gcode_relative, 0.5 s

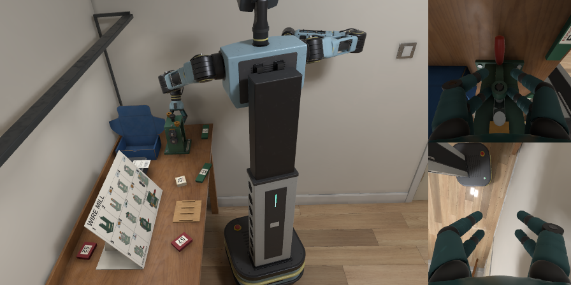R 329 -239 1141, 0 0 -100, 100 0 0, 55, tips 18 -35 131, 19 36 131, -19 35 131, -19 -36 131. L 450 365 906, -41 11 -91, -27 -96 0, 34, tips 19 25 131, 19 -25 131, -19 -21 130, -19 20 130. Base. Camera -1132 419 1897, 80 -13 -59, -22 -97 -8

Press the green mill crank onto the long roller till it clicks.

T1 G91 G1 X0.0 Y-0.3 Z-0.1 A0.0 B0.0 C0.0 S55.6
T2 G91 G1 X0.0 Y0.0 Z0.0 A0.0 B0.0 C0.0 S40.3
T2 M100 (thumb) 0.0 1.5 0.0
T2 M100 (index) 0.0 -1.5 0.0
T2 M100 (middle) 0.0 -7.3 1.2
T2 M100 (ring) 0.0 7.5 1.2
